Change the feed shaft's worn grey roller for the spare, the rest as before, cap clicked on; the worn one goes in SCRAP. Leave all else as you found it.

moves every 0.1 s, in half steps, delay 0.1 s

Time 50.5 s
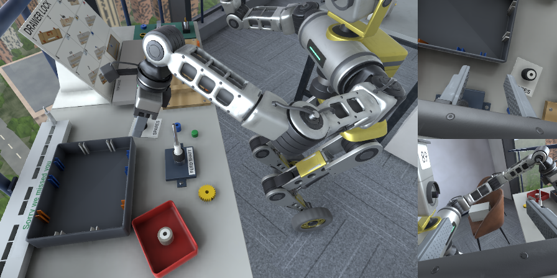C550 R515562460524507403403504476110e530624522 L454615356458590496491500600052e539592331

L466552597501520502500
L469556591501518502500
L475560572500516500500
L482556555500512500500
L489546531
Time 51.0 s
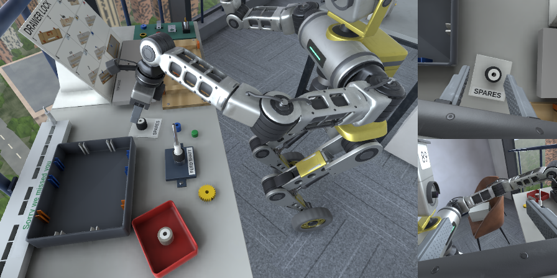C550 R515562460524507403403504476110e530624522 L447630377458590503507500600052e532598343

L495532512
L498516501
hold
hold
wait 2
L502518499
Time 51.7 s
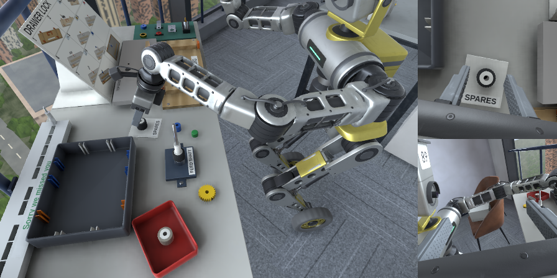C550 R515562460524507403403504476110e530624522 L446634379457590503507500600052e532601344

L503534501
L501540502
L501530502
L500518500
L500506500
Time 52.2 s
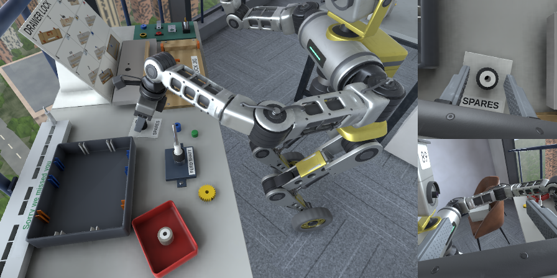C550 R515562460524507403403504476110e530624522 L447642379457590503507500600052e532605342

hold
L500500500500500500470
hold
hold
hold
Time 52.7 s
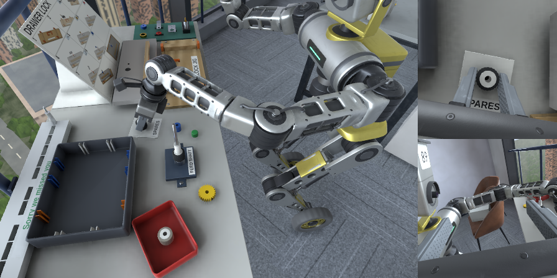C550 R515562460524507403403504476110e530624522 L447642379457590503507500600031e532605342

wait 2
L500482500
L502460499
L510432490
L521414480500498500500
L533406464500494500500
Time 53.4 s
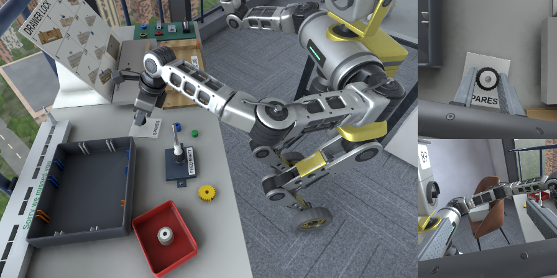C550 R515562460524507403403504476110e530624522 L448632378457590503507500600031e533598341

L542412455500490500500
L547416448500488500500
L549418447500488500500
L551422443499488498500
L557430440499488498500
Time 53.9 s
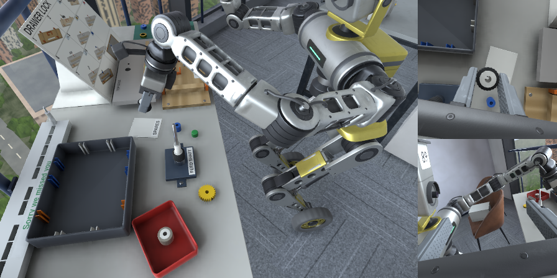C550 R515562460524507403403504476110e530624522 L460608365456590499498500600031e540588330

L563446435500486500500
L566464429500484500500
L562488433499484498500
L552508448499486498500e541504453
L531520470
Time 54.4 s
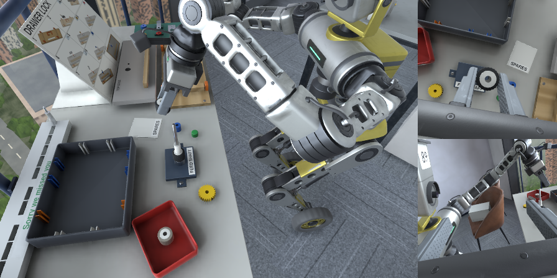C550 R515562460524507403403504476110e530624522 L476598348457590493484500599031e552587316

L513522486
L501516497
hold
hold
L500500500
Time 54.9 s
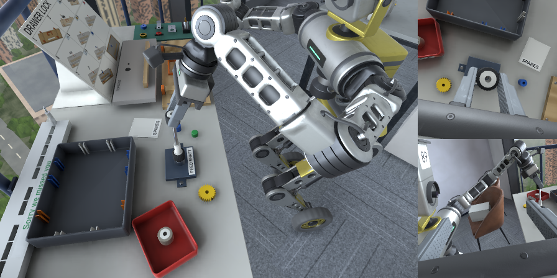C550 R515562460524507403403504476110e530624522 L479602345458590492482500598031e553588314

hold
L500504500
L500506500
L499512498
L499518498
L500532500
L500542500
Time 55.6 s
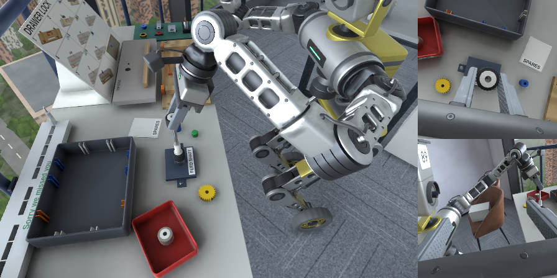C550 R515562460524507403403504476110e530624522 L478605345458590492482500598031e554591312

L500552500
L500556500
L500552500
L500542500
L500524500
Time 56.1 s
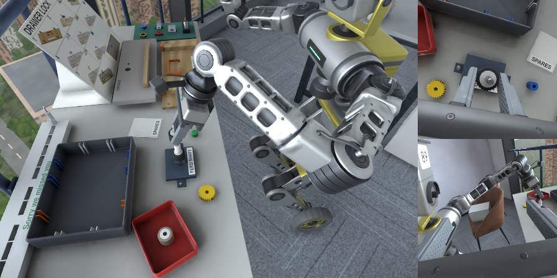C550 R515562460524507403403504476110e530624522 L478619345458590492482500598031e556597309

hold
L500502500
hold
hold
L500502500500500500518
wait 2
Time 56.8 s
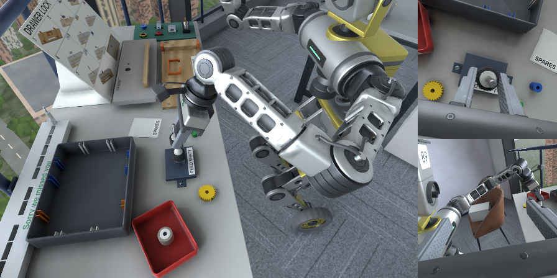C550 R515562460524507403403504476110e530624522 L479621345457590492482500598049e556598309

hold
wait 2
L500482500
L500458500
L500428500
L498410505
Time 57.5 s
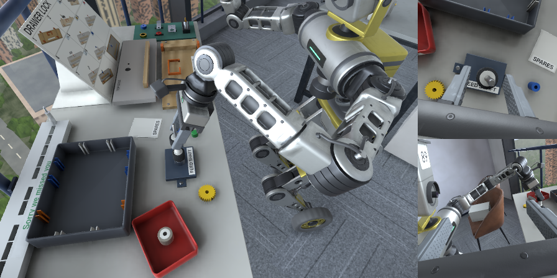C550 R515562460524507403403504476110e530624522 L479615345457590492482500598049e555594311

L495418532502506499500
L492444561500512500500
L488490584499514498500
L485530592499516498493
L485568583501518497500
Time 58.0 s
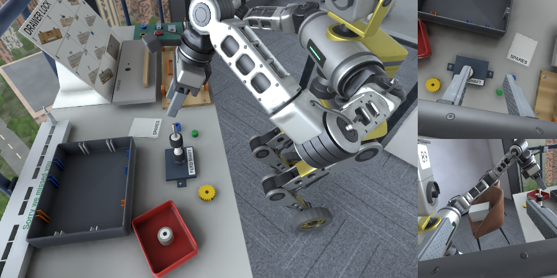C550 R515562460524507403403504476110e530624522 L477602359458591496491500600049e547588321

L488586567500518500500
L492596554500516500500
L494598548502516499500
L495592537502512499500
L496578522500506500500
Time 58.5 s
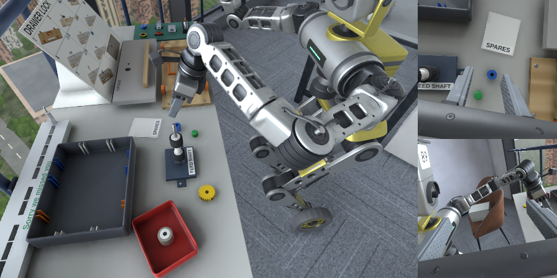C550 R515562460524507403403504476110e530624522 L474625375459591502506500600042e543599323

L499554512e499520498
L500534504e501512497
L500516500e503504496
hold
hold
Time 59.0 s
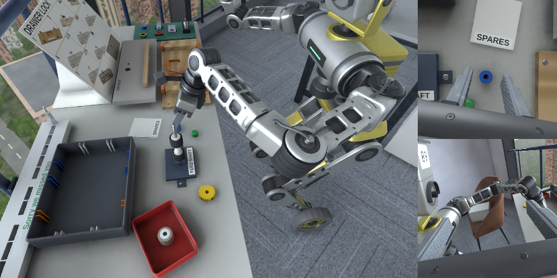C550 R515562460524507403403504476110e530624522 L474636377459591503507500600042e543603322

hold
hold
hold
L500516500
L498532501
L501538502
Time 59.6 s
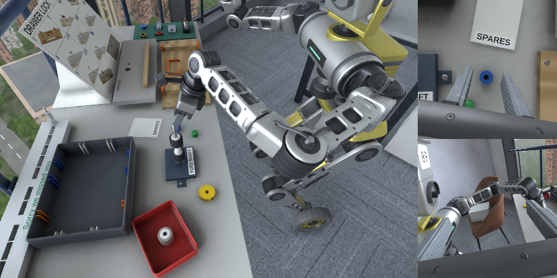C550 R515562460524507403403504476110e530624522 L474639377459591503507500600042e543604322

L501530502
L500518500
hold
hold
L500500500500500500470
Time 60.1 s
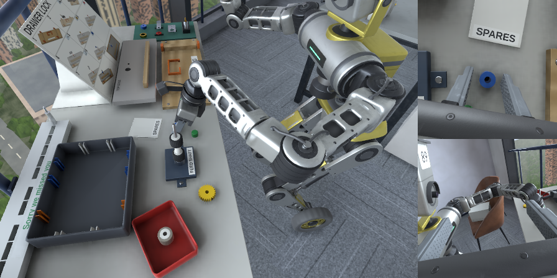C550 R515562460524507403403504476110e530624522 L474644377459591503507500600042e543606322

hold
hold
hold
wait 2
L500480500
L502456499
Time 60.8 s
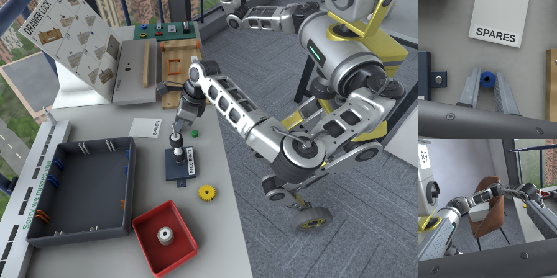C550 R515562460524507403403504476110e530624522 L474642377459591503507500600021e543606322

L502426492500498500500
L501404481500496500500
L504392469500492500500
L506392460500488500500
L507396453500486500500
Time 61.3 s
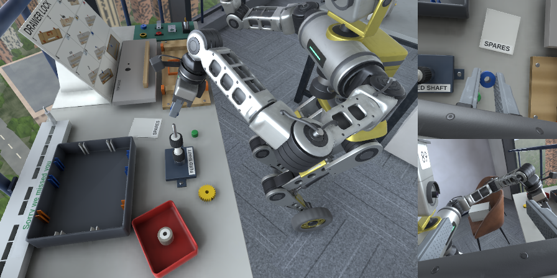C550 R515562460524507403403504476110e530624522 L475618371458591501502500600021e544594322

L508400446500486500500
L510418429500482500500
L512442412500480500500
L512476408500482500500
L511502419500486500500
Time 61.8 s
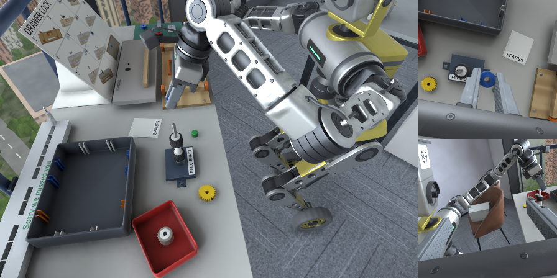C550 R515562460524507403403504476110e530624522 L477599352459591495486499599021e550587318

L508518451497490499500
L503522480
L500516496500500500500
L499508498
hold
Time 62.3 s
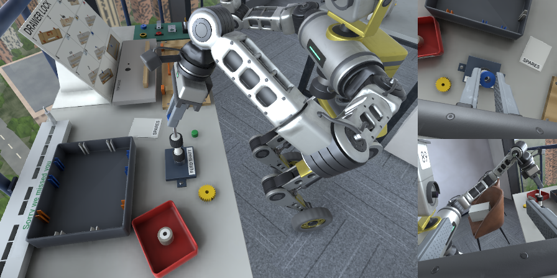C550 R515562460524507403403504476110e530624522 L478603345459591493482500598021e553589314

hold
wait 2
L500502500
L502506499
L502512499
L500518500
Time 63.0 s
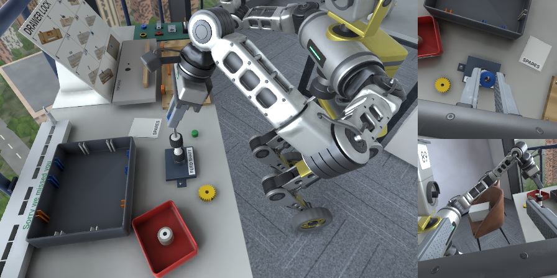C550 R515562460524507403403504476110e530624522 L478604345459591493482500598021e553590313

L500530500
L500540500
L500540500
L500536500
L500522500
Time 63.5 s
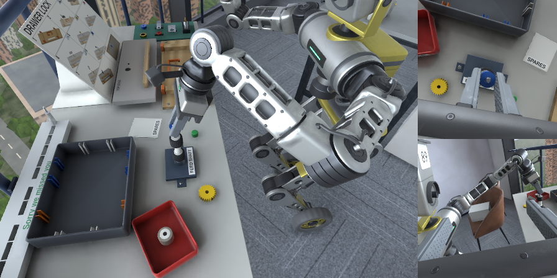C550 R515562460524507403403504476110e530624522 L478613345459591493482500598021e554595311

hold
hold
L500502500500500500518
hold
L500500500
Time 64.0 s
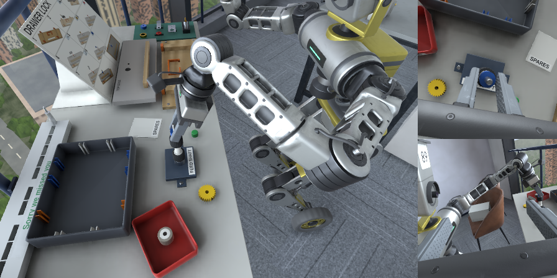C550 R515562460524507403403504476110e530624522 L478615345459591493482500598039e554595311

hold
hold
hold
L500484500
L500464500
L502438499
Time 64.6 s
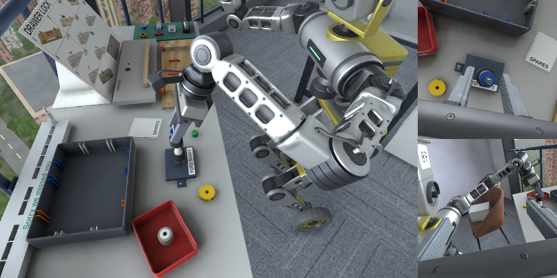C550 R515562460524507403403504476110e530624522 L478611345459591493482500598039e554593312

L507424492
L529442464500492500500
L550480440500486500500
L557522429499484498500e558516451
L553550433499484498523e564526450
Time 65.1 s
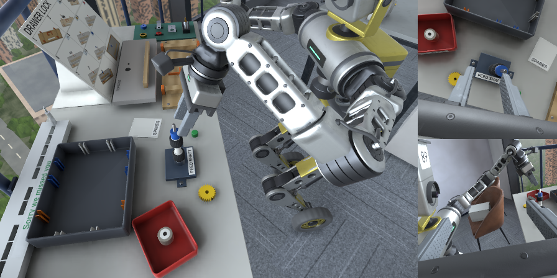C550 R515562460524507403403504476110e530624522 L487602334460591489475500597039e561590307

L543574448501486497500
L531588461502486499500
L525594471500486500500
L521592475500486500500
L515584481
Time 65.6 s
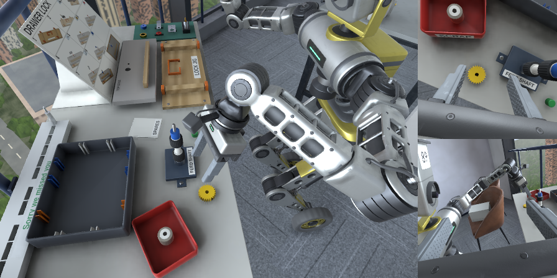C550 R515562460524507403403504476110e530624522 L496624324462591485462500593062e574601298

L510570488
L504548495
L502528499499498498500
L500514500
L500504500500500500500
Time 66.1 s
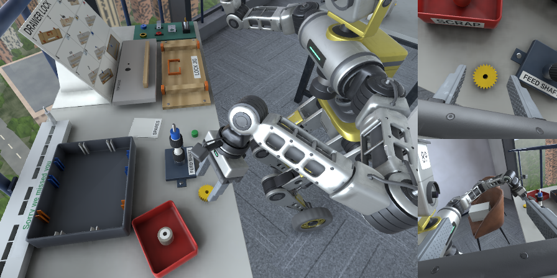C550 R515562460524507403403504476110e530624522 L497636322463591484460500592062e578605297

L500500500
hold
L500502500
L500518500
L500534500
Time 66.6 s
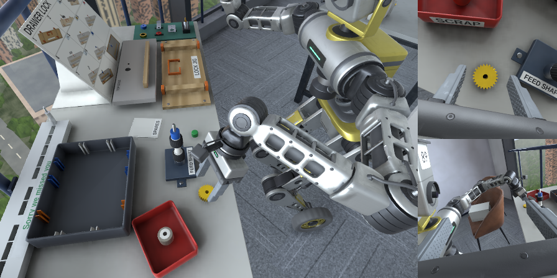C550 R515562460524507403403504476110e530624522 L497638322463591484461500592062e578605296

L500538500
L501530502
L501518502
L500508500
hold
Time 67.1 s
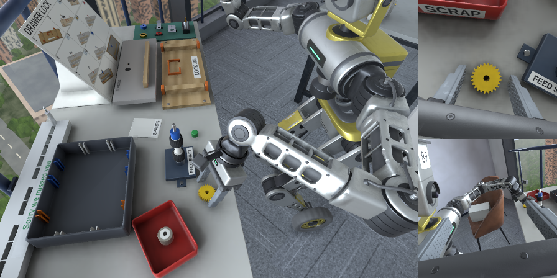C550 R515562460524507403403504476110e530624522 L497644322463591484461500592062e579607296

hold
L500500500500500500470
hold
hold
hold
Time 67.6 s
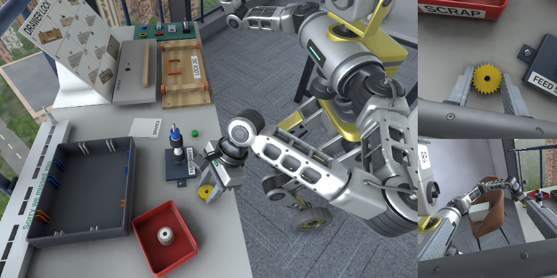C550 R515562460524507403403504476110e530624522 L497644322463591484461500592040e579607296

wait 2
L500480500
L500458500
L496426505500502500500
L490404512500504500500e476462510
L485392519500508500500e465456516
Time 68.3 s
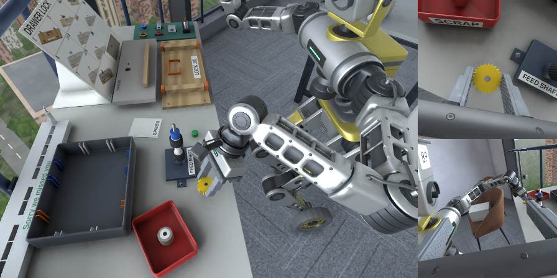C550 R515562460524507403403504476110e529624522 L496630323462591485462500592040e576602297

L481392524500510500500
L477394528500512500500
L470400534500514500500
L458418549500516500500
L446442565500516500500
